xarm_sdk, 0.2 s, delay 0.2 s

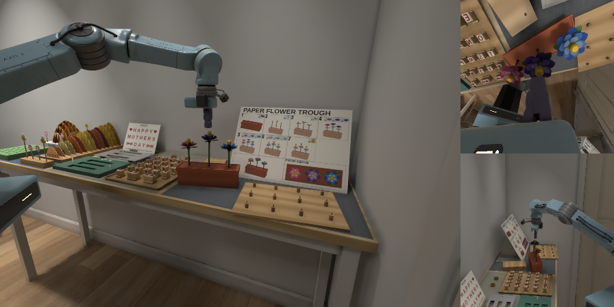R 704 133 995, 2 1 -100, 73 -68 1, 0. Camera 538 -556 1084, 33 91 -26, 94 -34 2
arm.set_servo_cartesian([704.2, 132.7, 994.7, 179.6, -0.8, 46.9])
arm.set_gripper_position(0)

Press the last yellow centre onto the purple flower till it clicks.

arm.set_servo_cartesian([708.3, 131.7, 987.0, 179.6, -0.8, 46.4])
